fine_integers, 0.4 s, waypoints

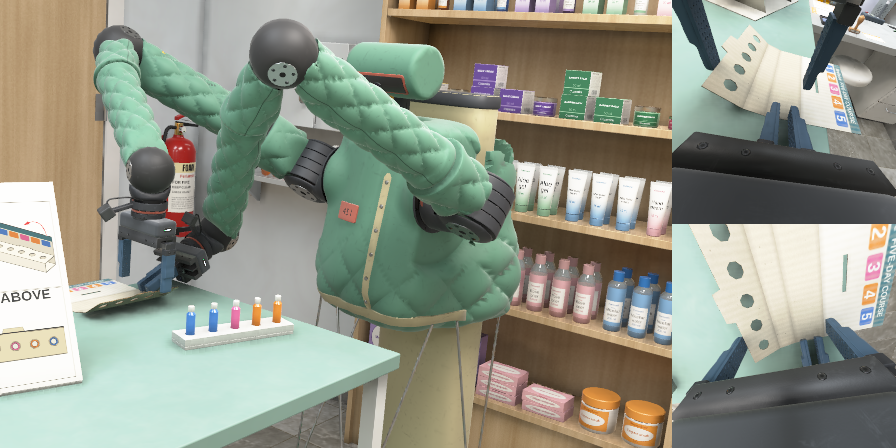R 643 -99 45, 0 -3 -100, 14 -99 3, 110. L 608 -142 15, 90 13 -42, 14 -99 0, 13. Camera 1450 1196 467, -70 -69 -19, -71 70 8
64250,-9864,4531,31028,2204,26,11000,60758,-14230,1472,-25794,-1833,-16471,1302

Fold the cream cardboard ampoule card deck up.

64849,-14407,7523,30933,2188,15,11000,60793,-14248,276,-26101,-1797,-15960,1302
